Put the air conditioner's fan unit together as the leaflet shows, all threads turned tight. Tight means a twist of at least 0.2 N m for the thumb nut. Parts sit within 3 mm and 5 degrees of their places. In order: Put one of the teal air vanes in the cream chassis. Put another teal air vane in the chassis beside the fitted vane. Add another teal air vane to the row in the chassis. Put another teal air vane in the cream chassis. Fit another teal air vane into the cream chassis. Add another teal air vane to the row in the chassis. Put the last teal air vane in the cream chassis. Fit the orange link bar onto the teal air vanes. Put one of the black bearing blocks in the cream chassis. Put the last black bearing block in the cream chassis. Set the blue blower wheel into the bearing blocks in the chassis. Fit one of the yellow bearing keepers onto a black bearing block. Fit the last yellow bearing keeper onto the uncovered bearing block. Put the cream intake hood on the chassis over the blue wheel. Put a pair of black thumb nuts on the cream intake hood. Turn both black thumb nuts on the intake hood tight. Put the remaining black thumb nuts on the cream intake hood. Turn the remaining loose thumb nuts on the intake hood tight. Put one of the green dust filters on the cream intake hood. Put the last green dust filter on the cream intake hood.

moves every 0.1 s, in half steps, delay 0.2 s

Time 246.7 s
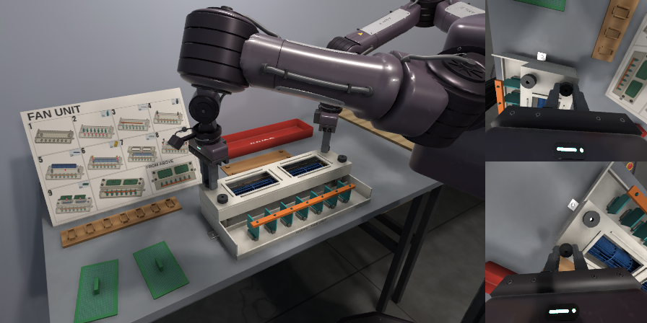C530 R564620471500600500458500409024e628520493 L479620421500600500447500585024e493522354

R503498497500610500500e498504501 L503498501502610499500
R503498497500610500500e497500499 L503498501502608499500e499502503
R503498497500608500500e495494498 L503496501502608499500e499508503
R503498497500608500500e495498498 L503496501502610499500
R503498497500610500500e496500500 L503496501502610499500e500504504
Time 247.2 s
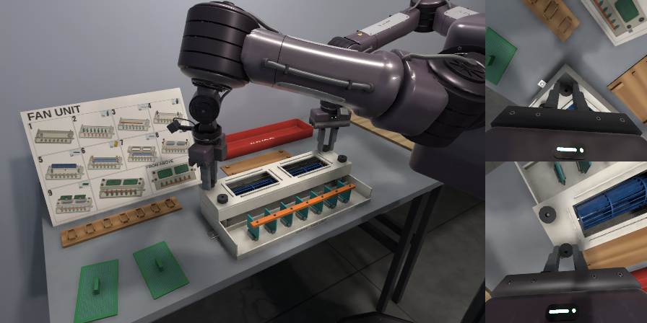C530 R564620471500600500400500491024e629524494 L479620421500600500547500588024e493521354

R503498497500610500500e495498498 L503496501502610499500
R501498497500608500500 L503496501502610499500e500504504
R501498497500608500500e496504500 L503496501502610499500
R501498497500610500500e495498498 L503496501502608499500e501498508
R501498497500610500500e495498498 L503496501502608499500e498508507
